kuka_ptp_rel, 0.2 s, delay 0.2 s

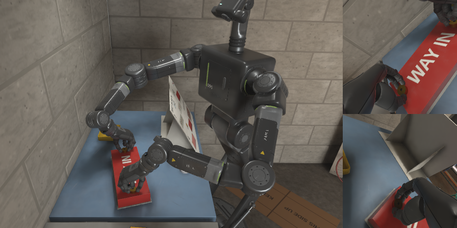R joints 78 13 -99 53 109 -104 -144, 457 -126 62, 0 0 -100, -100 -8 0, 18, tips 17 30 124, 24 63 125, 6 63 124, -10 41 57, -21 40 52. L joints 46 36 -57 98 44 -62 21, 506 119 62, 0 0 -100, -86 51 0, 18, tips 14 -30 124, 25 -62 125, 5 -62 124, -10 -41 57, -22 -41 52. Torso joints 386. Base. Camera 707 760 750, -42 -77 -49, -88 47 3

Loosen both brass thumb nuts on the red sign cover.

R: PTP_REL {A1 0.33, A2 -0.22, A3 -0.74, A4 0.29, A5 -0.09, A6 0.08, A7 -1.15}
R: GRIP(3.0)
L: PTP_REL {A1 0.05, A2 -0.38, A3 0.09, A4 0.12, A5 -0.64, A6 -1.22, A7 1.53}
L: GRIP(2.7)
